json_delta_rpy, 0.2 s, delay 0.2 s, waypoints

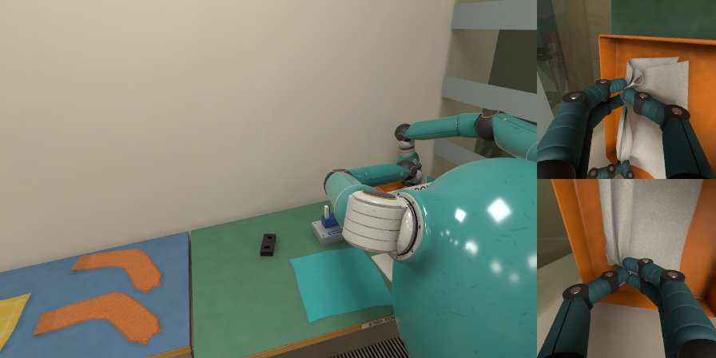R 620 -275 852, 0 -21 -98, 0 98 -21, 0, tips 0 -5 142, 12 3 145, -12 5 145. L 442 -275 855, 0 -69 -73, 0 73 -69, 0, tips 0 4 141, 12 -8 145, -12 -8 145. Base. Camera -398 513 1535, 87 -16 -46, -23 -97 -10

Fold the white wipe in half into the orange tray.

{"right": {"position": {"x": 1.0, "y": -18.1, "z": -18.6}, "rotation": {"roll": 0.2, "pitch": -0.2, "yaw": -0.1}, "thumb": {"thumb_x": 0.0, "thumb_y": 16.2, "thumb_z": -9.3}, "index": {"index_x": 0.0, "index_y": -16.0, "index_z": -9.4}, "middle": {"middle_x": 0.0, "middle_y": -16.1, "middle_z": -8.2}}, "left": {"position": {"x": -2.6, "y": -20.1, "z": -20.3}, "rotation": {"roll": -0.6, "pitch": 0.1, "yaw": 0.0}, "thumb": {"thumb_x": 0.0, "thumb_y": -15.5, "thumb_z": -9.0}, "index": {"index_x": 0.0, "index_y": 15.5, "index_z": -7.5}, "middle": {"middle_x": 0.0, "middle_y": 16.5, "middle_z": -8.4}}, "base": {"forward": -0.2, "left": 0.4, "turn_left": 0.0}}
